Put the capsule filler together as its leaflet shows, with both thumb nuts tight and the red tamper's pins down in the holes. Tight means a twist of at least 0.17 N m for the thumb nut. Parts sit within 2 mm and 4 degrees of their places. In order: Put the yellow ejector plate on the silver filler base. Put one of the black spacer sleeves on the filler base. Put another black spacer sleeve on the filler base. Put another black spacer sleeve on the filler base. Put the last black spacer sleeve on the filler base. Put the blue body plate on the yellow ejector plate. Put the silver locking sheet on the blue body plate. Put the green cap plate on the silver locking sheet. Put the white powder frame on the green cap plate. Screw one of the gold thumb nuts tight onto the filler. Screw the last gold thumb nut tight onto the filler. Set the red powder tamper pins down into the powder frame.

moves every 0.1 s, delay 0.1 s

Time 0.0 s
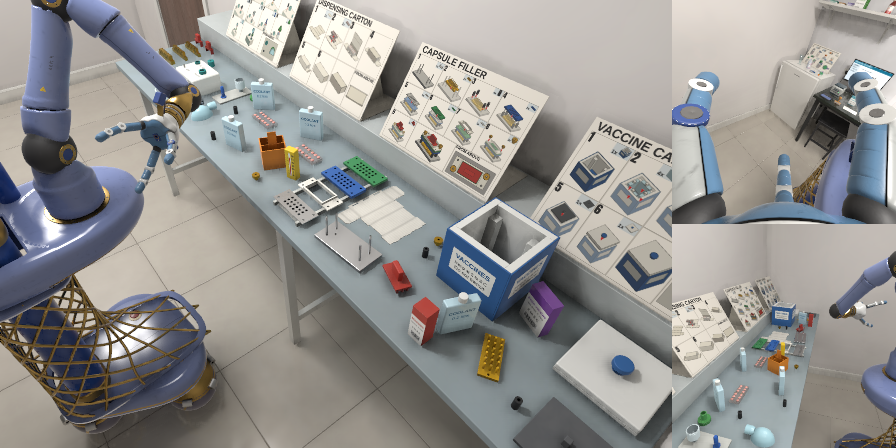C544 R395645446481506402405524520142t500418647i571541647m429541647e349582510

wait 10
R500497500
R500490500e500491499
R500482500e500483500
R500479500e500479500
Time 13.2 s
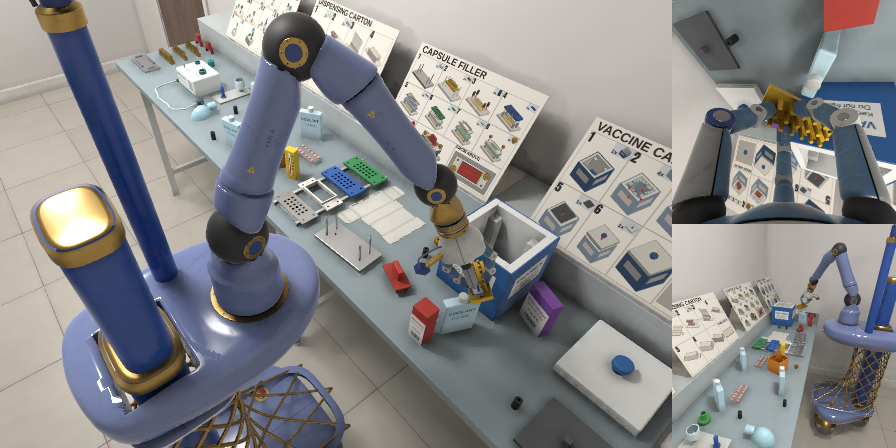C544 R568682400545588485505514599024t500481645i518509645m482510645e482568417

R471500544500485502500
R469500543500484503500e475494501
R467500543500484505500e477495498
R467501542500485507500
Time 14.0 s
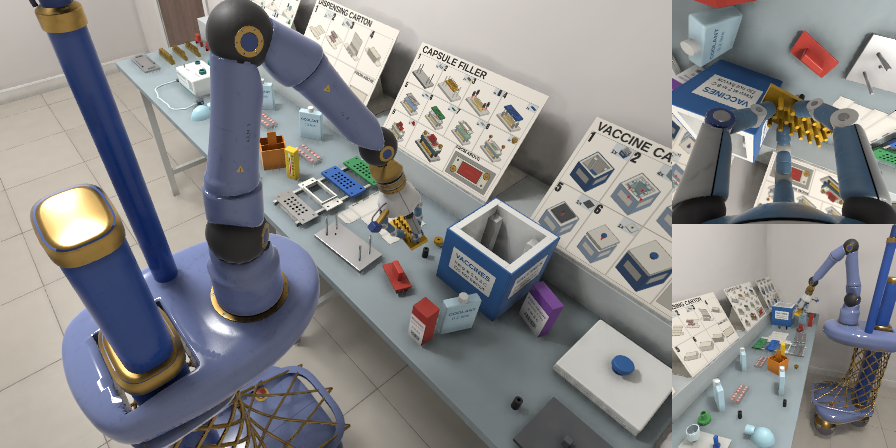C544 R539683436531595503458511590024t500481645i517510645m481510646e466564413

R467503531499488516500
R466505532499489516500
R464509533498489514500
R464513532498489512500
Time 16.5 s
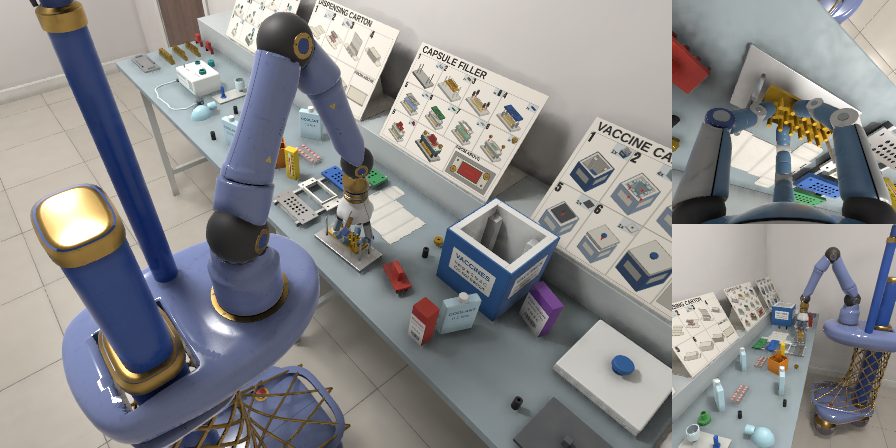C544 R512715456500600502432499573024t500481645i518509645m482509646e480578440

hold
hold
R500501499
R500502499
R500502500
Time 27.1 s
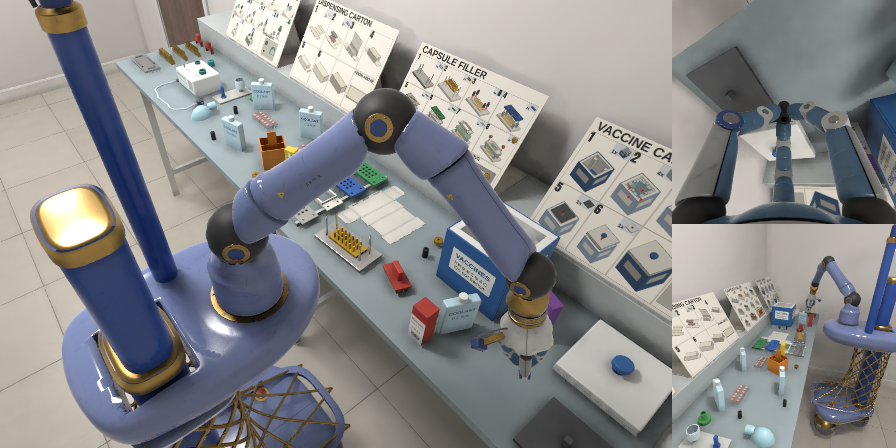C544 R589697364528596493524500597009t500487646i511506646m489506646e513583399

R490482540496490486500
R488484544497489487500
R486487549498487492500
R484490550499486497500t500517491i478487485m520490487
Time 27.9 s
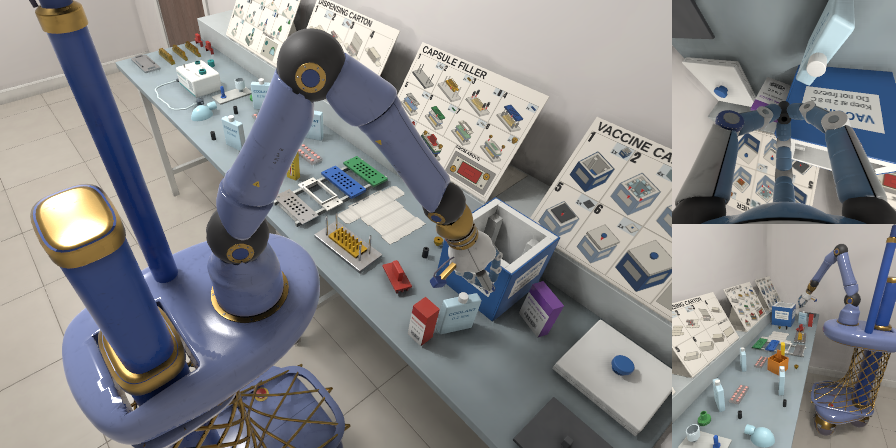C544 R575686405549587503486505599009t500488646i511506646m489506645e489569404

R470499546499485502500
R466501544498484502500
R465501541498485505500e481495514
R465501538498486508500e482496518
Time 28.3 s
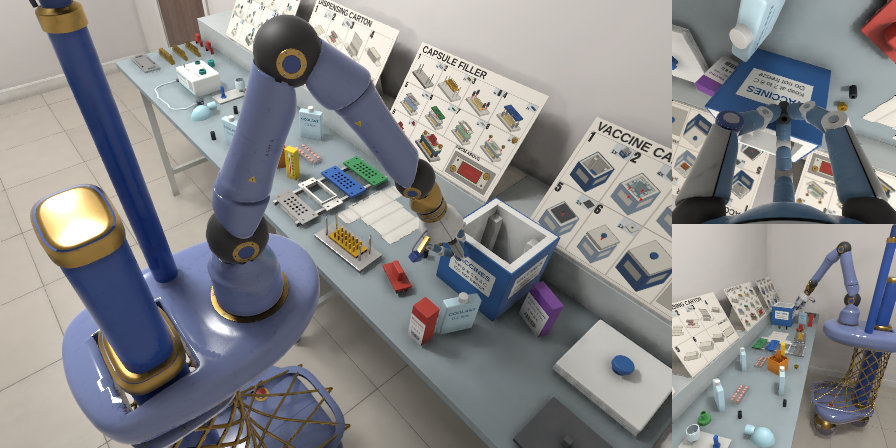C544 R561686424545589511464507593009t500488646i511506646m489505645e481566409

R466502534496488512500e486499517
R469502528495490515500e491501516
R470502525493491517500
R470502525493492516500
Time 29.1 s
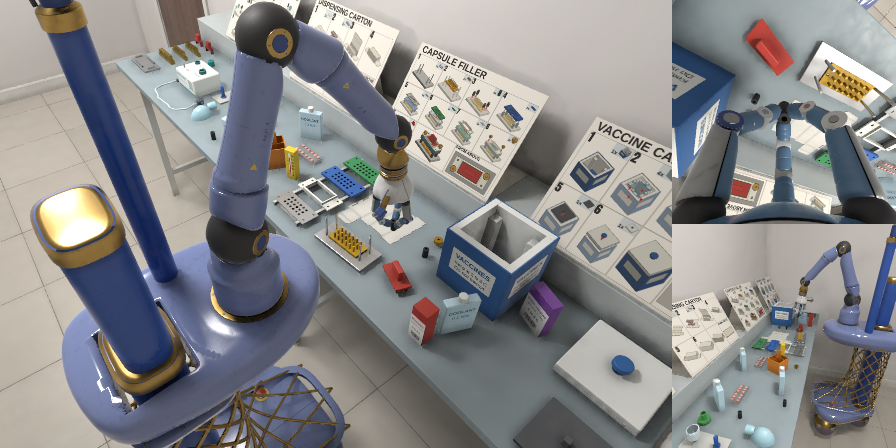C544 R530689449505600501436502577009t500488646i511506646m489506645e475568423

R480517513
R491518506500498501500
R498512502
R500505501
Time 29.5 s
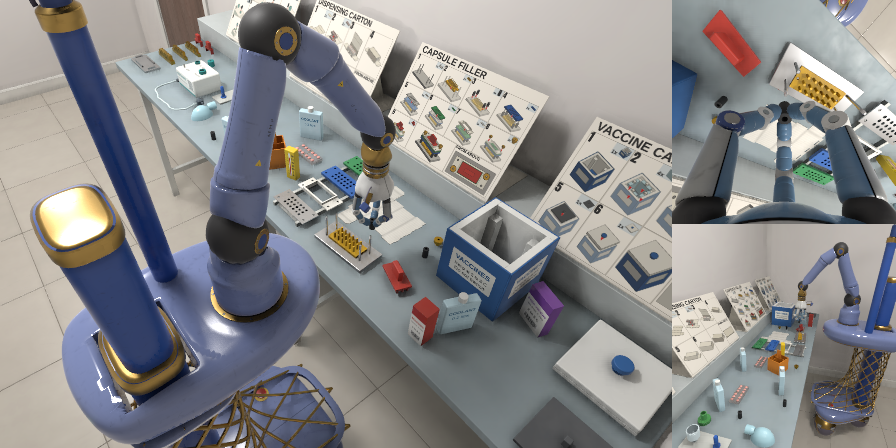C544 R522696454500600499432501573009t500488646i512506646m490506645e476571428

hold
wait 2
Rt501519489m522489485
hold
hold
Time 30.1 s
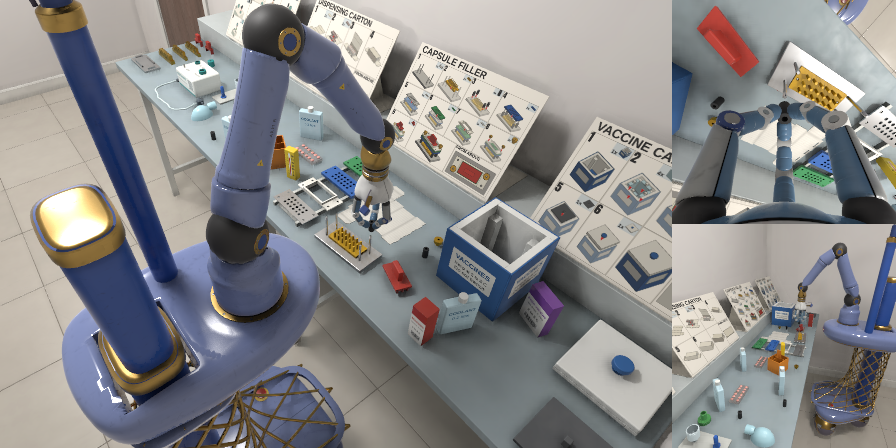C544 R522697454500600499432501574009t500488646i512506646m490506645e476571428

Rt501519488
Rt501519488
Rt501519488
Rt501519489
R500500499t501519489i474484480
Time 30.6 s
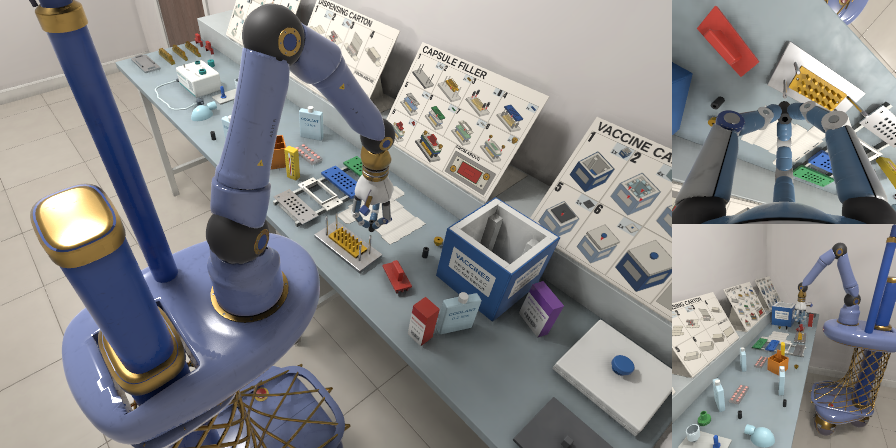C544 R522697454500600499432501574009t500488645i512506646m490506645e476571428

R500503497499500502500t501519489
R499506495498500503500t501519489
R499506497498500502500t501519489
R500505499t501519489m522489486
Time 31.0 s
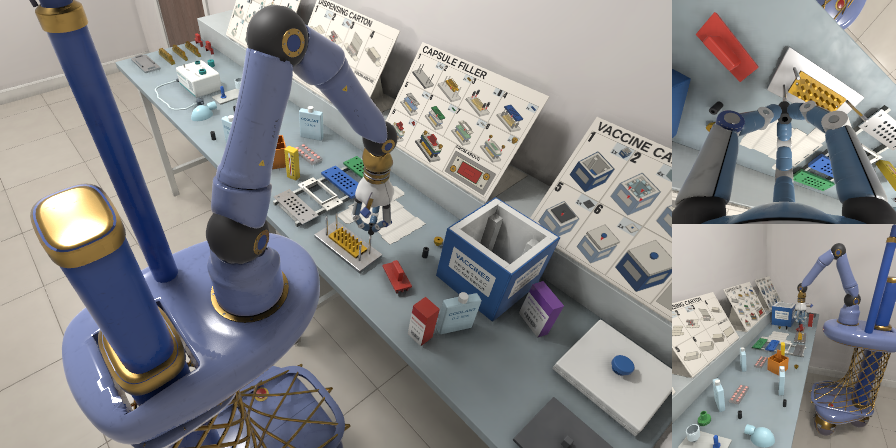C544 R522699453497600497432501574009t500488646i512506646m490506645e478572430

R500504500t501519489
R500503500t502519489
R500503500t502519489
R500503500t502519489
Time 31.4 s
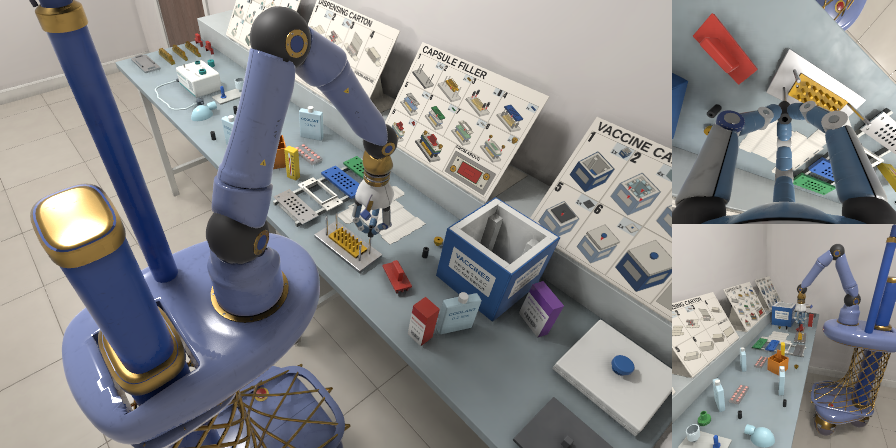C544 R522700453497600497432501574009t500488646i511506646m489506646e479573431

R500502500t502519489
R500502500t502519489
Rt502519489
Rt502519489
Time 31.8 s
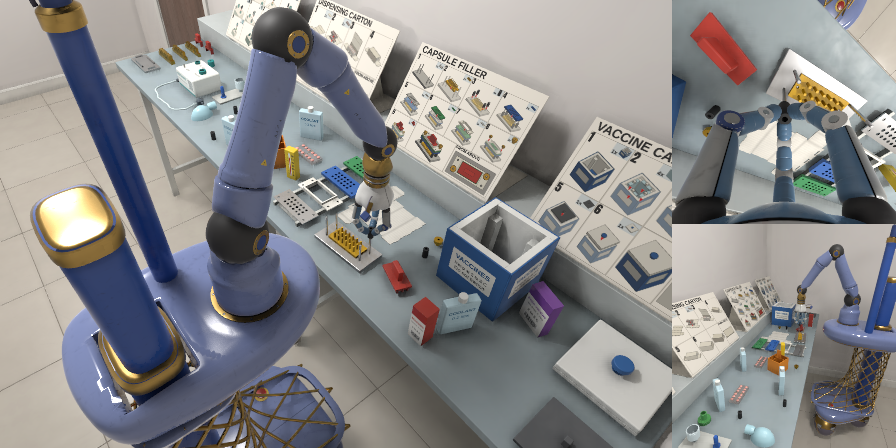C544 R522701453497600497432501574009t500488646i511506646m489506646e479573432

Rt502519489i474485480
Rt502518489
R500501500t502518489
R500505500t502518489
R500511500t502518489m522490486
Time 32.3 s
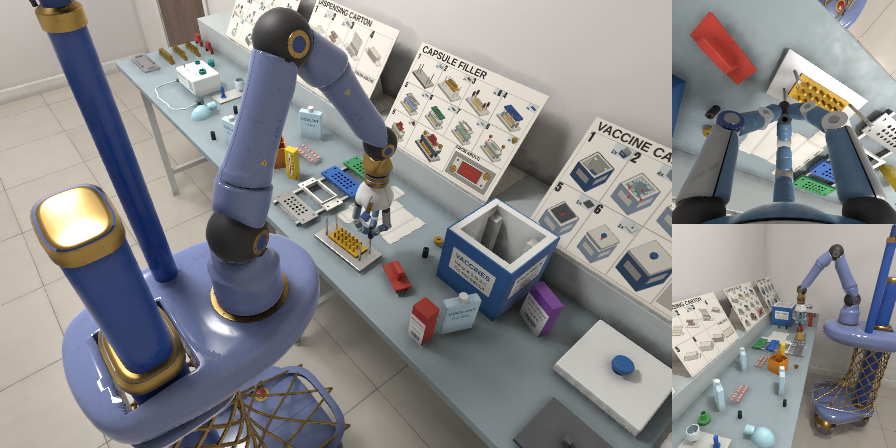C544 R522702453497600497432501574009t500488645i511506646m489506646e480573432

R500517500t502518489
R500523500t502518489m521490486
R501526500t502518489e513514515
R500523501t502518489
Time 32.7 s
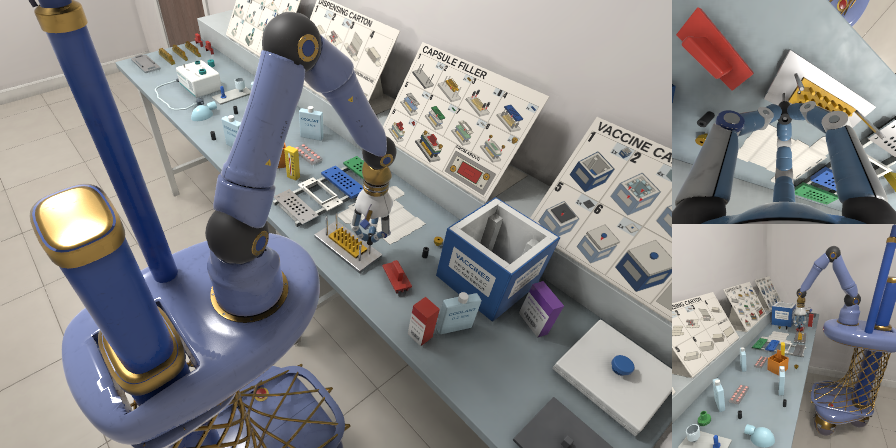C544 R522710453497600496432501574009t500488645i511507646m489506646e485578437

R500516500t502518489
R500509500t502518489
R500505500t502518489
R500504500t502518489
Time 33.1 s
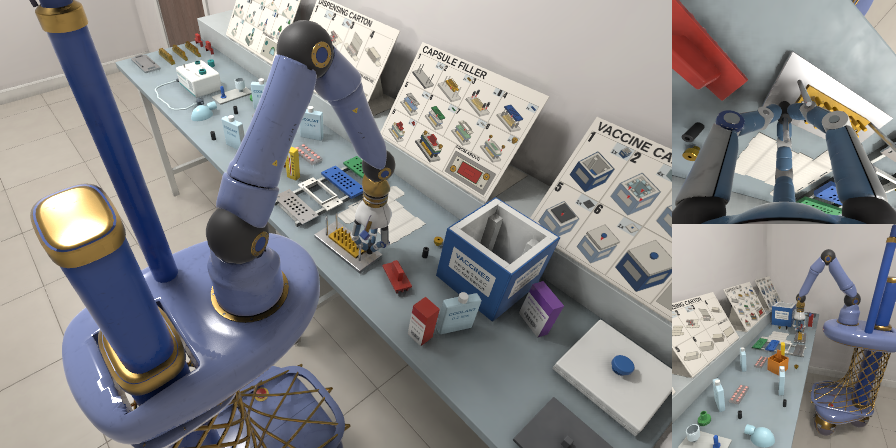C544 R522717453497600496432501574009t500488645i511507646m489507646e488581440

Rt502518489
Rt502518489
Rt502518490
Rt502518490i474484480
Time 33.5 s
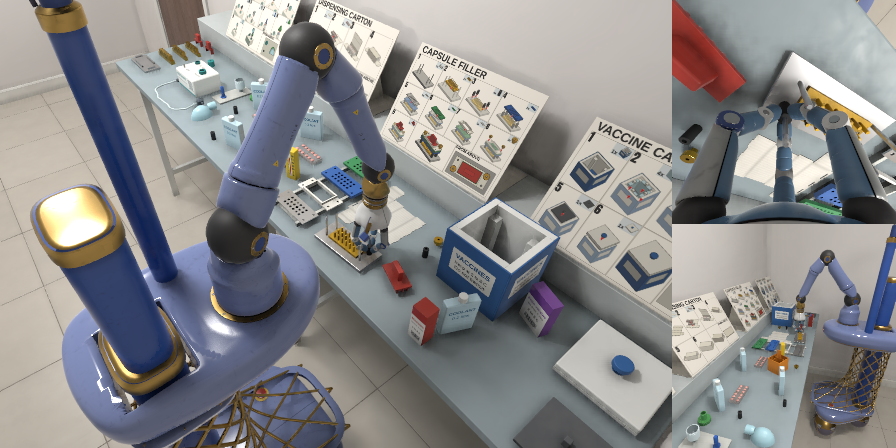C544 R522717453497600497432501574009t500488645i511507646m489506646e488581440

Rt501514493i479488486m516492491
Rt500505497i492496496m506497497
Rt500500499i500501500m499500500
Rt500499500i501501500m499501500
Rt500499500i501501500m499501500
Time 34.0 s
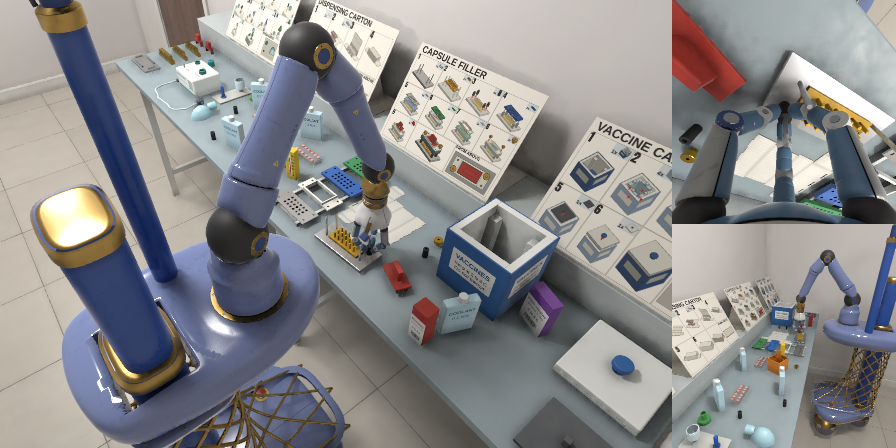C544 R522717453497600497432501574013t500486646i513508646m487508646e488581440

Rt500498500i501501500m498501500
Ri501501499
Rt500498499i501501499
Rt500499500i502501500m499501500
Rt500498500m498501500
Rt500498501
Rt500498501
hold
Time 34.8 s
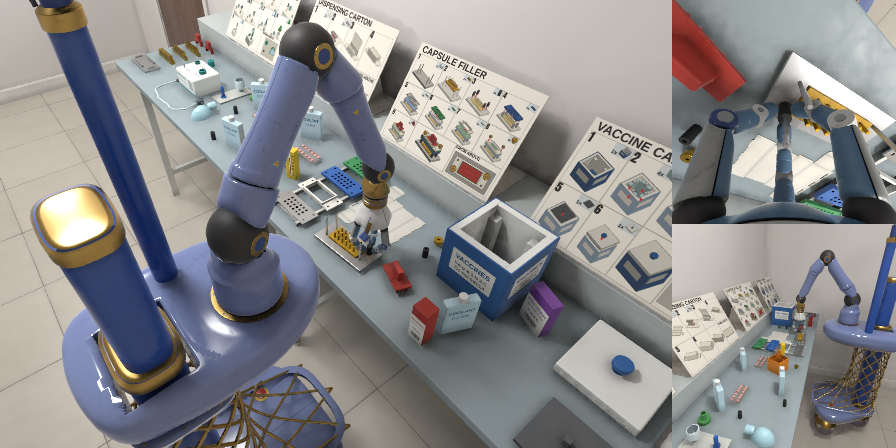C544 R522717453497600497432501574020t500482646i515509646m484509646e488582440

hold
R500486500t500495500i504502500m496502500
R500472500
R500462499501503500500
R502459499501508499500
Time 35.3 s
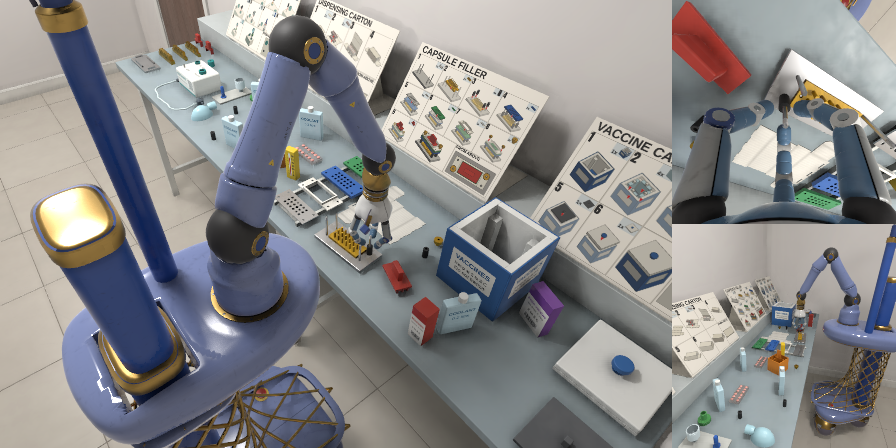C544 R522707453498600498434500575028t500477646i519511646m481511646e482576434

R511467499502512498500
R520479500503515497500
R524489500504517496500e499499499
R523494500504517496500
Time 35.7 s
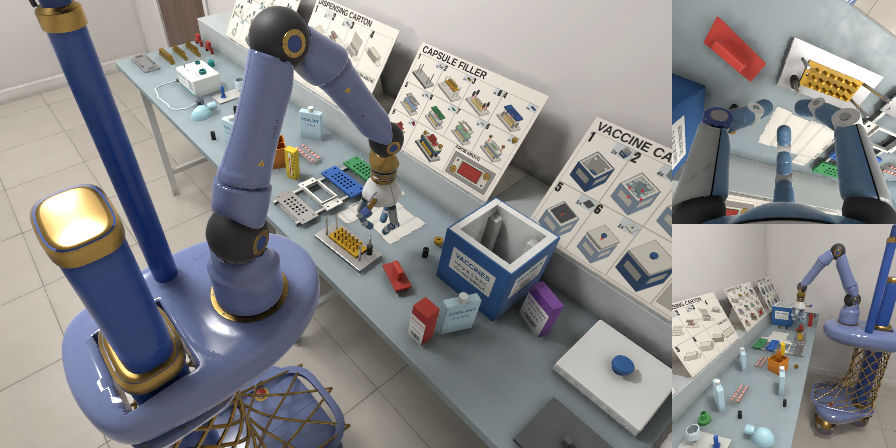C544 R529697453502600502451499587029t500477646i519511646m480511646e478572430

R522496500505517495500
R522498500506517495500
R521499500505517496500
R521500501504517497500
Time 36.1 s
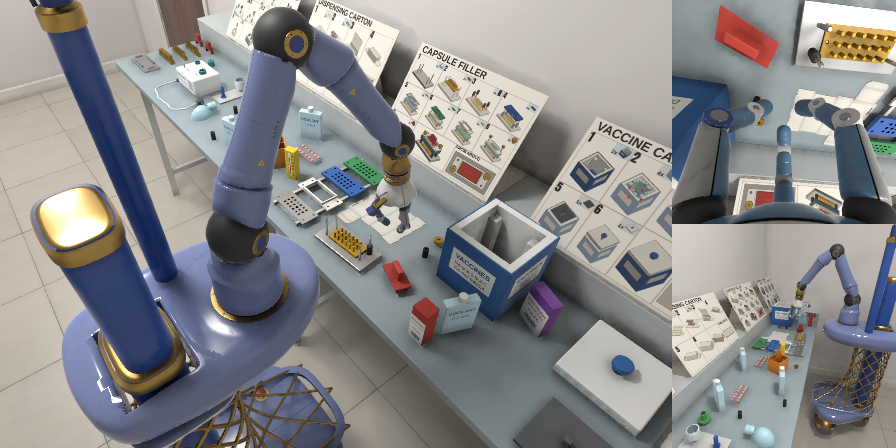C544 R539696453510599508475495597029t500477646i519511646m480511646e481573430

R522501501503517499500
R522502500502517501500
R522503501500517503500
R522505501499517505500
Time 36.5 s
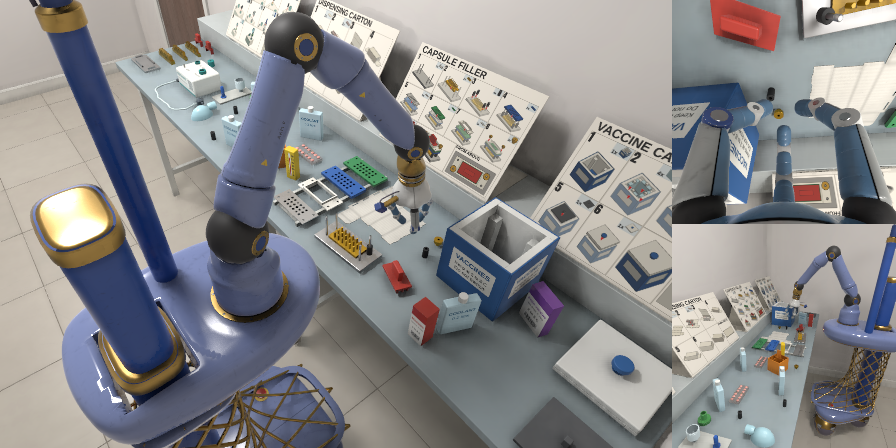C544 R549697454511599507502493600029t500477646i519511646m480511646e485577435

R522510501499517506500
R521514501498517506500e518524522
R517520501497516506500
R512525501497515505500
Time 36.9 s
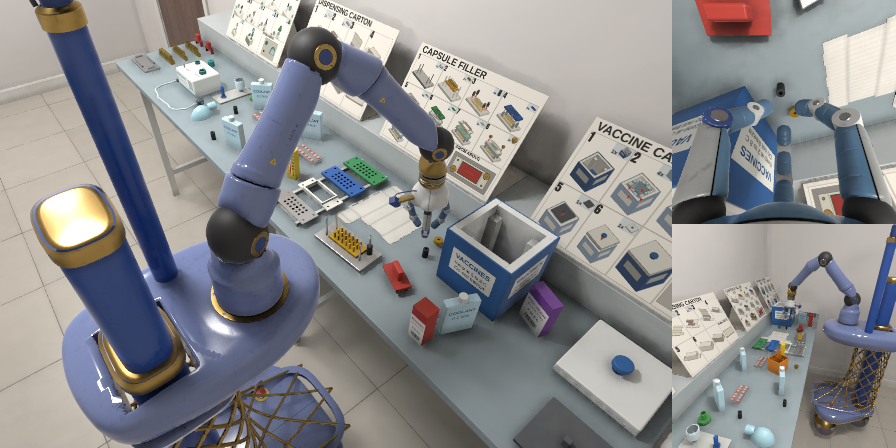C544 R557703454502600502528498596029t500477646i519511646m480511646e494587444

R507525500499511502500
R503521500500506501500
R500512500
R500505500
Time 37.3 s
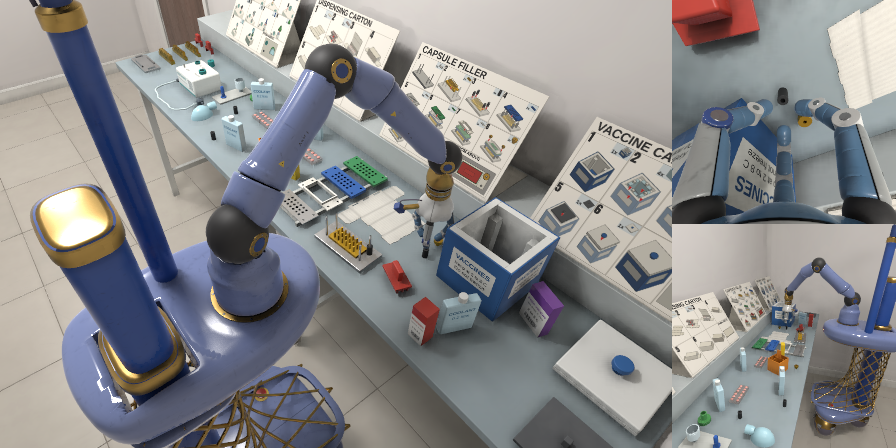C544 R559712454499600500538500592029t500477646i519511646m480511646e499594447

hold
hold
R499506499
R498512498
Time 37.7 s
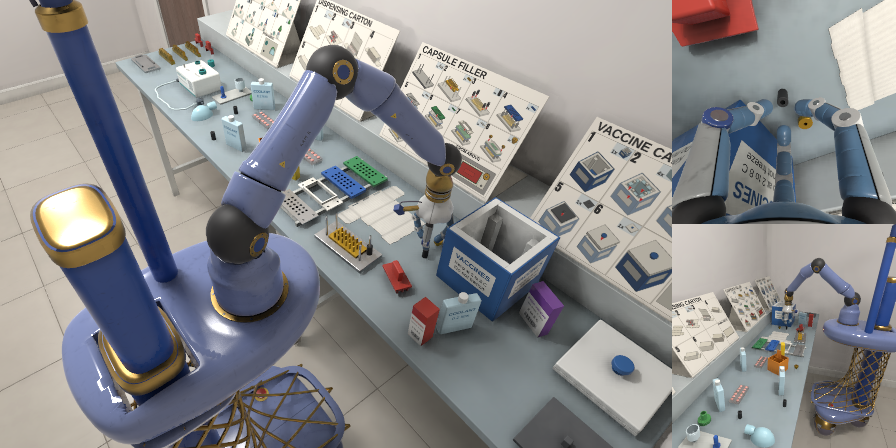C544 R559713454500600500538500592029t500477646i519511646m480511646e499595447

R499516498
R500517500
R500513500
R500508500
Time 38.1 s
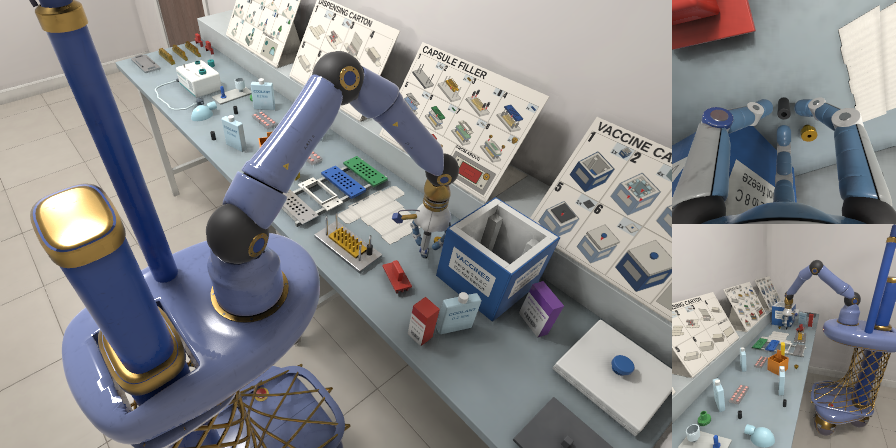C544 R559720453500600500538500592029t500477646i519511646m480511646e502598448

hold
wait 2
Rt500502500i498499500m501499500
Rt500504500i497498500m503498500
Rt500504500i497498500
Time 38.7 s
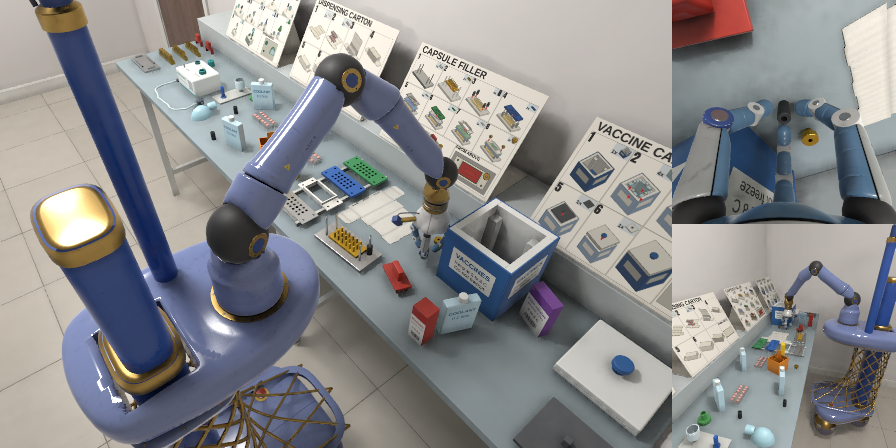C544 R559721454500600500538500592026t500479646i518511646m481511646e502598448

Rt500504500i496498500m504498500
Rt500504500i496498500m504498500
Rt500504500i496498500
Rt500504500i496498500m504498500
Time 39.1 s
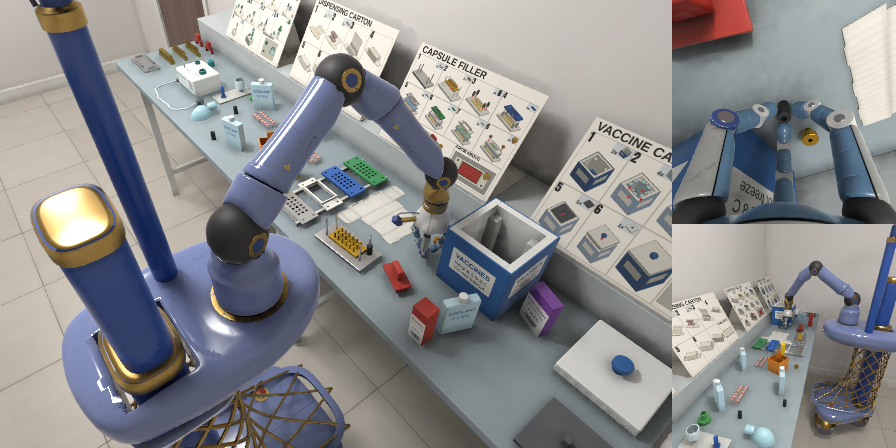C544 R559721454500600500538500592017t500484646i514508646m485508646e502598448

Rt500504500i496498500m504498500
Rt500504500i496498500m504498500
Rt500503499i496497498m504498498
Rt500511494i486491491m514492491
Rt500518489i477486483m523487483
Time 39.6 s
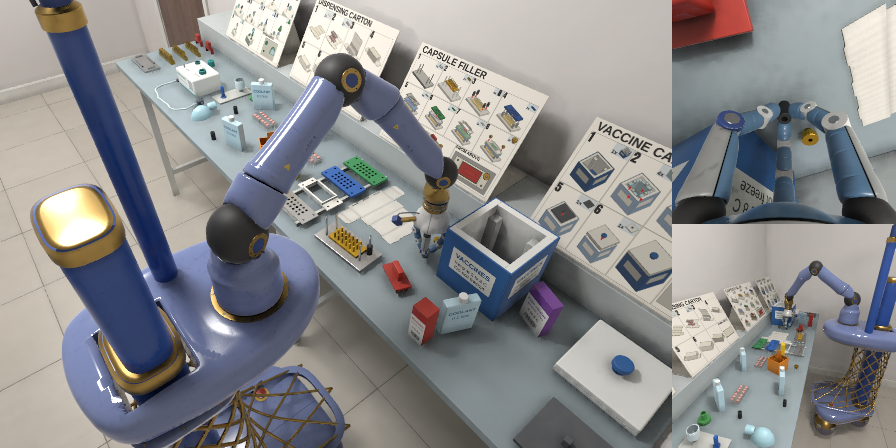C544 R559721454500600500538500592012t500486647i512507647m488507647e502598448

Rt500520488i475486481m525486482
Rm524486483
Rt500518489i475489483
Rm523485483
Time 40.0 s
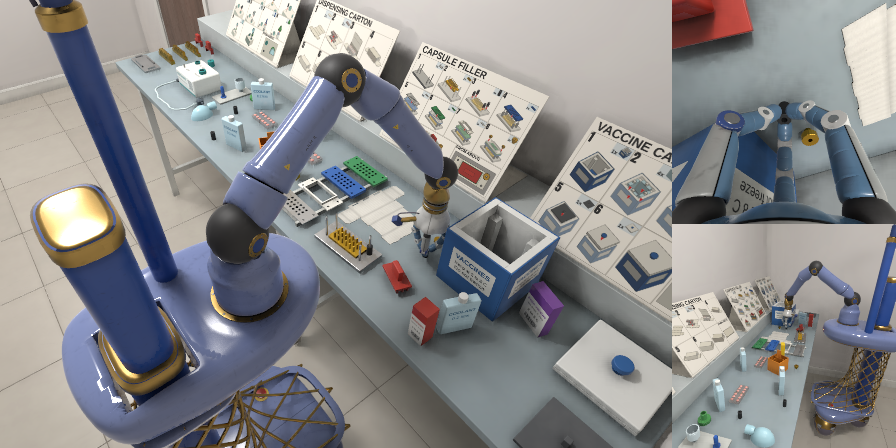C544 R559721454500600500538500592009t500488646i511505645m489508646e502598448

hold
R500498500
R499486500500500499500
R498472500501500498500e484482496
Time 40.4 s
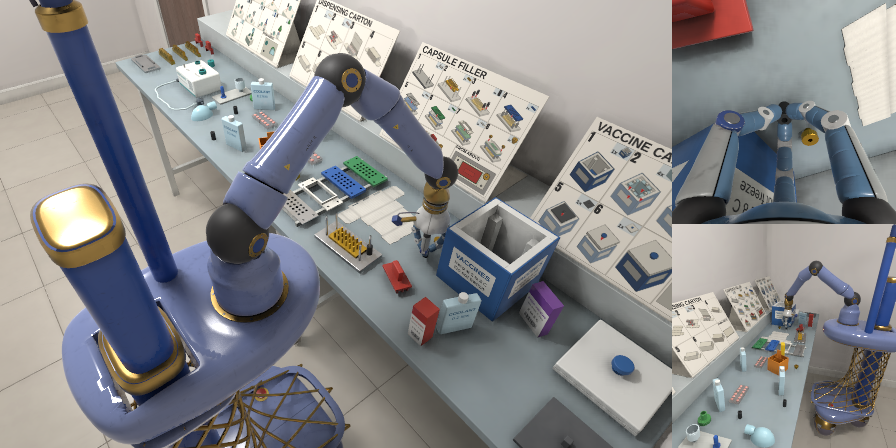C544 R559720454500600500538500592009t500488645i511505645m489508646e501597448

R493460501504499494500i475490483m523484483e474469489
R488455503506499489500
R480458505508499487500
R473464509510499486500
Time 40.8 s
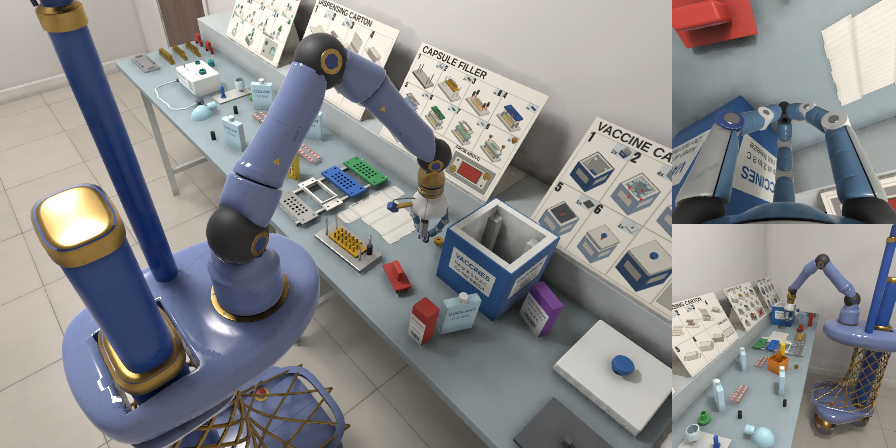C544 R555702455513599507536489592009t500488645i511505645m489507646e487580439

R465471513510498488500
R457478516509497491500
R453487518506497498500
R452493520501497505500
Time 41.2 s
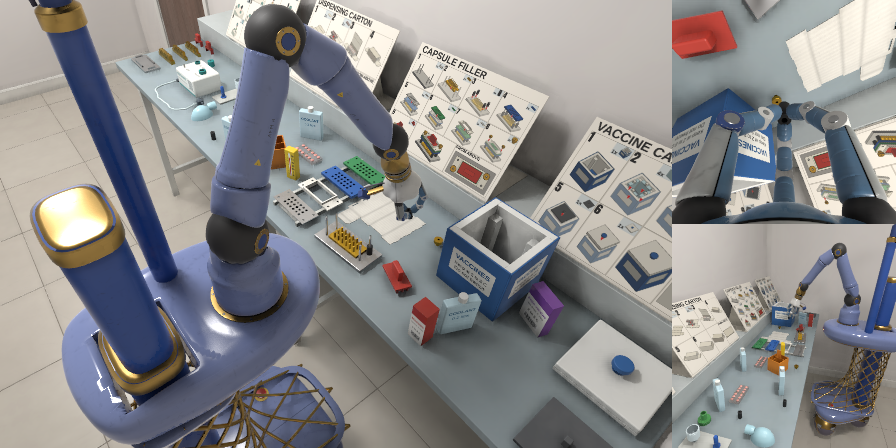C544 R539690461528593522530470591009t500488645i511505645m489507646e472568424

R454498521495497511500
R456501520491498514500i474490483m523484482e477505520
R457503519488499514500
R457505520487498513500
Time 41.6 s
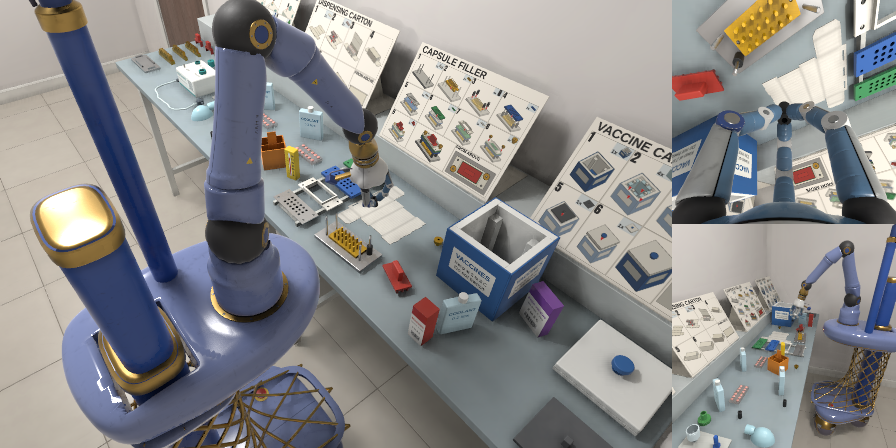C544 R519690469513598515531481593009t500488645i510506645m488507646e462569430

R460509518489498510500
R467514515492499506500
R480518509496499503500
R491519504
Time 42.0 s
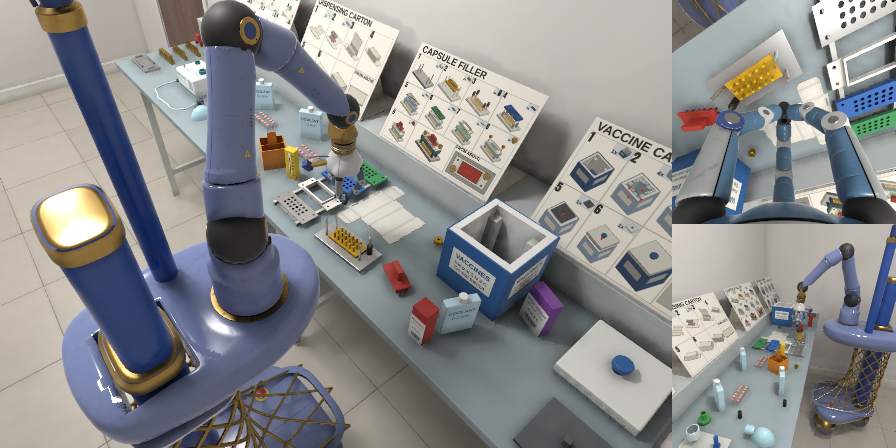C544 R502695476501600501530499595009t500488645i510506645m488507646e457574439

R498513501500500501500
R500505500
hold
hold
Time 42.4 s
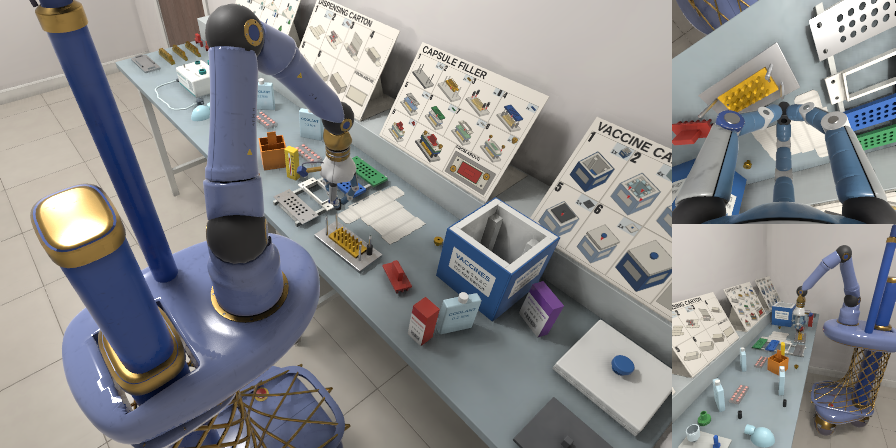C544 R501699476500600501530499596009t500488645i510506645m488506646e458575442

R497503498500500499500
R495507497i476491484
R496507498500500499500
R499505499
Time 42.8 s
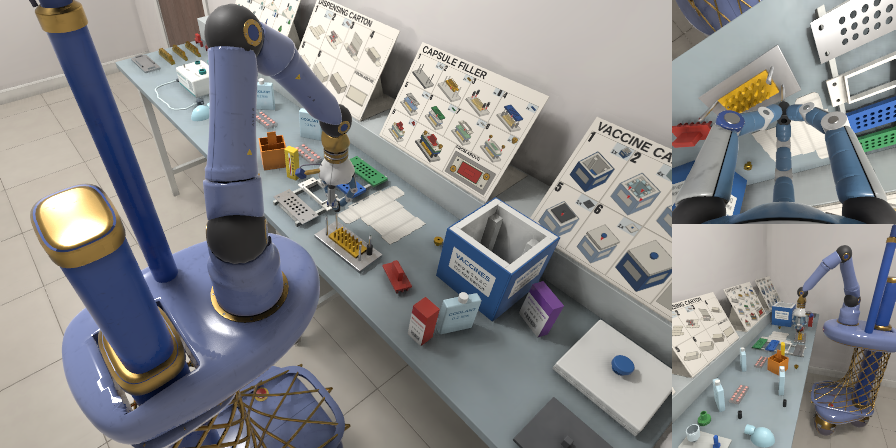C544 R500701476502600501530499596009t500489645i509507645m487506646e458575442

R500504500
R500503500
R500502500t500517490i478487484m527488481
R500502500t500513492i484485487m527493483
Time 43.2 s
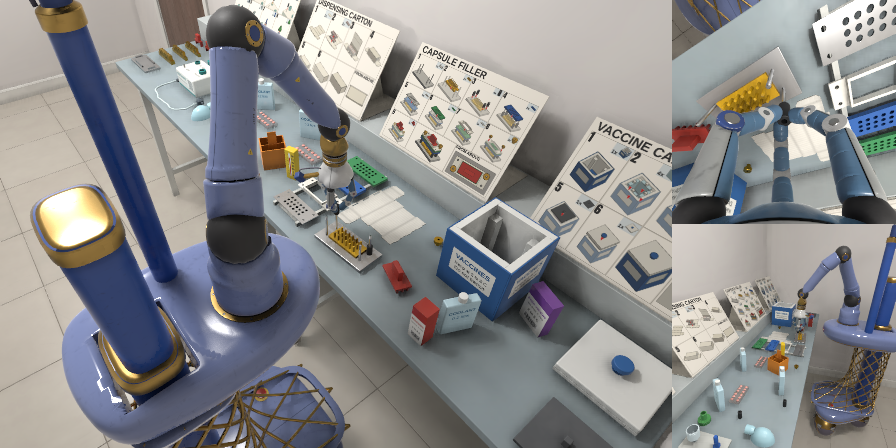C544 R500703475502600501530499596009t500491644i505512645m485500645e458576443

R500503500t500507496i492482491m524503489
R500503500t499507497i495480493m525506490
Rt499508496i494478491m527506488
Rt499511494i490476488m529505486
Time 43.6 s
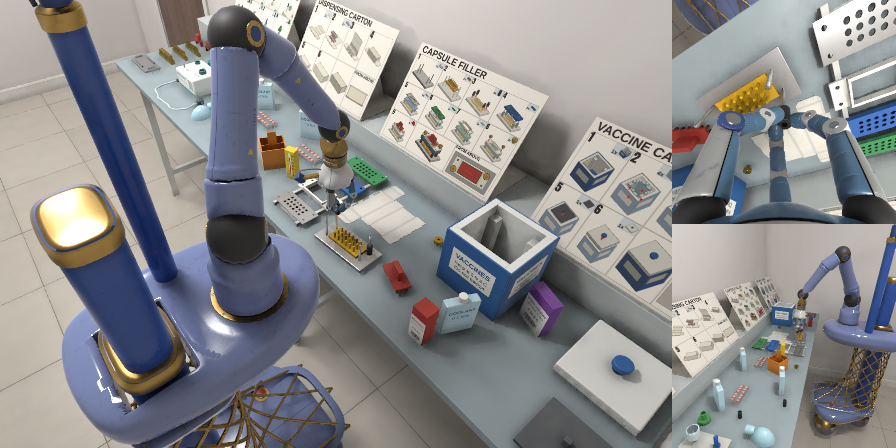C544 R500703476502600501530499595009t500491644i504513644m486498644e458576444

Rt499513492i486475485m531504484
Rt499514492i482475483m531502483
R500502499t499514492i481476482m531502483
R500495500t499514492i475480480m527498484
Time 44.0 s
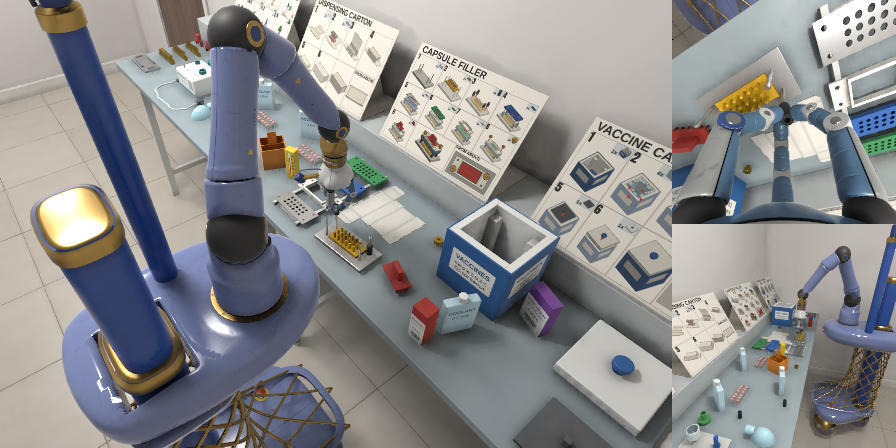C544 R500704476502600501530499595008t500491644i516505648m492506644e459577444

R500489500t499511494i466490477m520492486
R503488500i481506493m506479492
R506489501t500499502i487511499m500481497e496498498
R504494501m501482496e496500501
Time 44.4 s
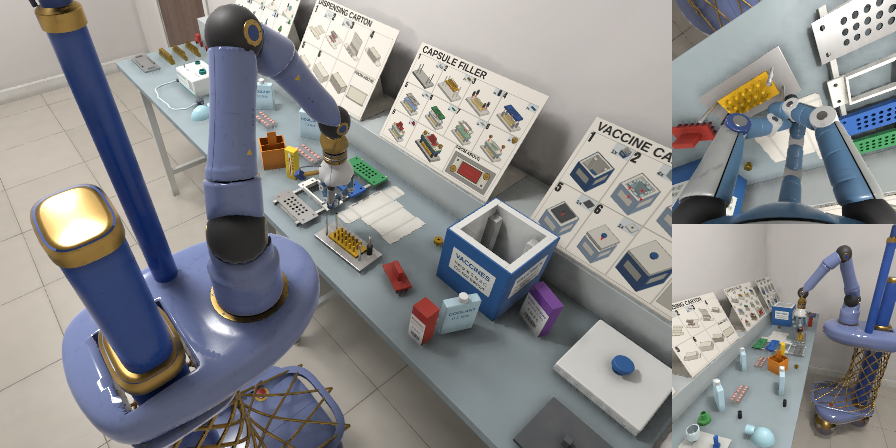C544 R501700476502600501530499596004t500502638i506486637m504513641e457575441

Rt500499502i487509498m505487495e499501501
R501501500t500489507i504517507m491498505
Ri505519508m490497505
Ri504517507
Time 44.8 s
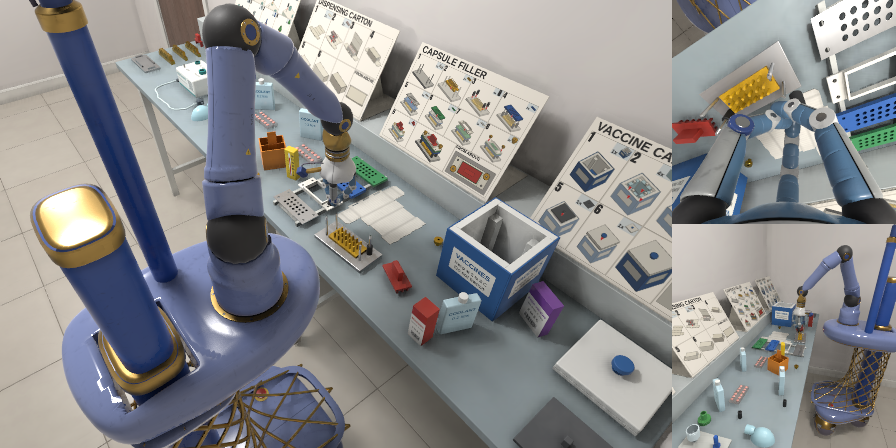C544 R502699476502600501530499596001t500501640i510492644m500511644e457575442

Ri498507501
Ri497501499m497497500
Rm498498500
Rt500498501
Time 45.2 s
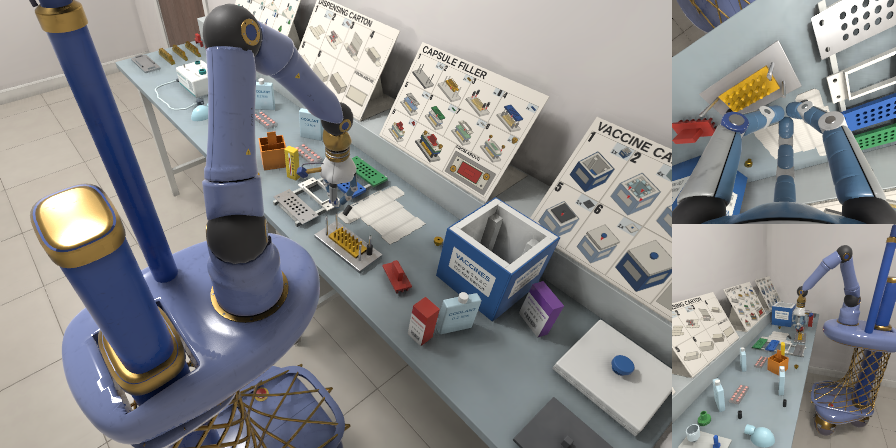C544 R502699476502600501530499596004t500492646i510505647m492506646e457575442

hold
hold
R500501500
R497508500500500499500
